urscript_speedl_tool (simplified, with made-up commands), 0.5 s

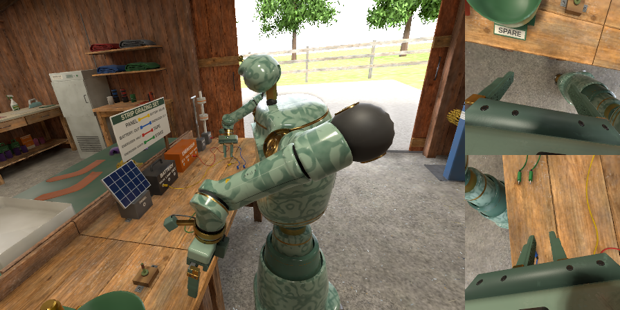R -78 565 1306, -8 87 -49, -98 2 18, 28. L -112 471 415, -23 97 8, 30 -1 95, 110. Base. Camera 669, -4 40 92, 100 9 0

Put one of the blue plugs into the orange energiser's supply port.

right: speedl(in_tool([-0.102, -0.084, 0.011, 0.25, -0.01, -0.44]), a=5)
right: rq_move(191)
left: speedl(in_tool([0.000, 0.000, 0.000, 0.00, 0.00, 0.00]), a=5)
left: rq_move(0)
set_base([0.000, 0.000, 0.000])
